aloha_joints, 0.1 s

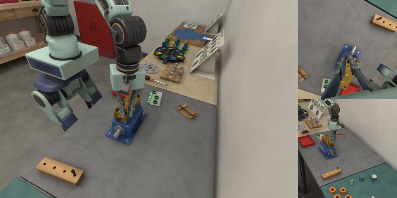R joints 25 29 4 104 -3 49 -150, 471 -181 153, -2 0 -100, -76 -64 1, 14. Torso joints 389. Base. Camera 652 -515 541, -22 73 -64, 92 37 10
[0.439, 0.498, 0.069, 1.816, -0.051, 0.849, -2.615, 0.10, 0.389, 0.000, 0.000, 0.000]

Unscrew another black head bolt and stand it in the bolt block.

[0.452, 0.466, 0.049, 1.865, -0.033, 0.813, -2.562, 0.09, 0.389, 0.001, 0.000, 0.001]
